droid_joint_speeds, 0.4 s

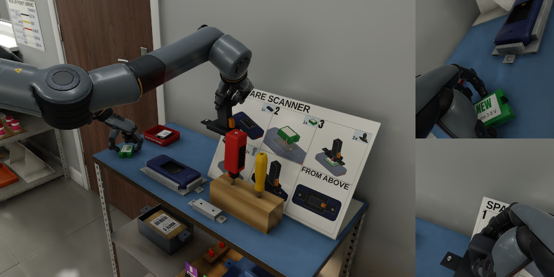R joints 63 39 -38 59 88 -64 2, 745 -150 255, -18 41 -90, 91 42 0, 22, tips 17 24 123, 25 63 125, 6 63 125, -14 43 56. L joints 18 50 -58 112 9 -52 59, 506 129 15, 1 -1 -100, -97 25 -2, 31, tips 17 -14 113, 27 -78 115, 6 -44 73, -13 -40 66. Torso joints 716. Base. Camera 347 -958 610, 35 82 -46, 92 -39 0

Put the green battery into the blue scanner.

[0.00, 0.00, 0.00, -0.01, 0.00, 0.00, 0.00, 0.92, 0.000, 0.000, 0.000, 0.000, 0.000, 0.000, 0.000, 0.000, 0.000, 0.000, 0.000, 0.000, 0.00, -0.02, 0.00, -0.03, 0.00, 0.03, 0.00, 0.68, 0.000, -0.003, -0.012, 0.000, 0.004, -0.012, 0.000, -0.001, 0.006, 0.000, 0.000, 0.002, 0.000, 0.000, 0.000, 0.000]
